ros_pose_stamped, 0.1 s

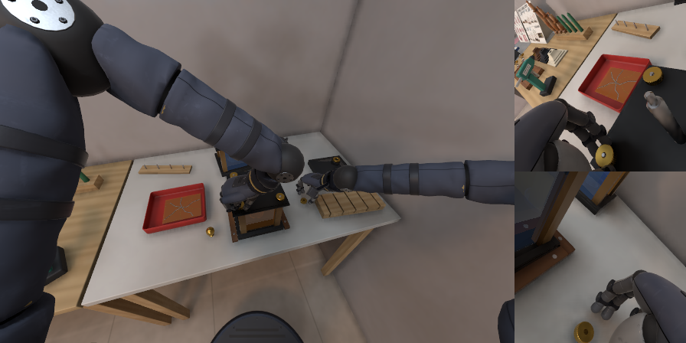R 547 -190 41, 0 0 -100, 89 45 0, 37, tips 15 21 124, 24 73 126, 6 73 125, -10 40 66, -22 39 60. L 413 47 178, 0 1 -100, -25 -97 -1, 17, tips 14 -31 124, 24 -65 126, 5 -61 124, -9 -40 59, -21 -40 54. Base. Head 0 45. Camera 131 -2 590, 71 0 -70, 0 -100 0
right_pose: {position: {x: 0.5474, y: -0.1900, z: 0.0406}, orientation: {x: 0.523, y: 0.853, z: 0.000, w: 0.001}}
right_gripper: {position: 0.0369}
right_thumb: {thumb_x: 0.0147, thumb_y: 0.0210, thumb_z: 0.1243}
right_index: {index_x: 0.0238, index_y: 0.0729, index_z: 0.1257}
right_middle: {middle_x: 0.0064, middle_y: 0.0729, middle_z: 0.1250}
right_ring: {ring_x: -0.0099, ring_y: 0.0402, ring_z: 0.0658}
right_little: {little_x: -0.0216, little_y: 0.0388, little_z: 0.0597}
left_pose: {position: {x: 0.4126, y: 0.0470, z: 0.1777}, orientation: {x: -0.992, y: 0.127, z: 0.002, w: 0.003}}
left_gripper: {position: 0.0166}
left_thumb: {thumb_x: 0.0144, thumb_y: -0.0312, thumb_z: 0.1237}
left_index: {index_x: 0.0236, index_y: -0.0647, index_z: 0.1255}
left_middle: {middle_x: 0.0055, middle_y: -0.0610, middle_z: 0.1240}
left_ring: {ring_x: -0.0094, ring_y: -0.0401, ring_z: 0.0591}
left_little: {little_x: -0.0211, little_y: -0.0399, little_z: 0.0536}
base: {forward: 0.0000, left: 0.0000, turn_left: 0.000}
head: {pan: 0.001, tilt: 0.782}

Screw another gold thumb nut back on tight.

right_pose: {position: {x: 0.5477, y: -0.1891, z: 0.0405}, orientation: {x: 0.523, y: 0.852, z: 0.000, w: 0.001}}
right_gripper: {position: 0.0371}
right_thumb: {thumb_x: 0.0149, thumb_y: 0.0212, thumb_z: 0.1243}
right_ring: {ring_x: -0.0099, ring_y: 0.0403, ring_z: 0.0655}
right_little: {little_x: -0.0216, little_y: 0.0392, little_z: 0.0596}
left_pose: {position: {x: 0.4138, y: 0.0479, z: 0.1766}, orientation: {x: -0.933, y: 0.359, z: 0.002, w: 0.003}}
left_gripper: {position: 0.0027}
left_thumb: {thumb_x: 0.0163, thumb_y: -0.0372, thumb_z: 0.1227}
left_index: {index_x: 0.0226, index_y: -0.0597, index_z: 0.1245}
left_middle: {middle_x: 0.0065, middle_y: -0.0610, middle_z: 0.1240}
left_ring: {ring_x: -0.0104, ring_y: -0.0411, ring_z: 0.0571}
left_little: {little_x: -0.0211, little_y: -0.0409, little_z: 0.0516}
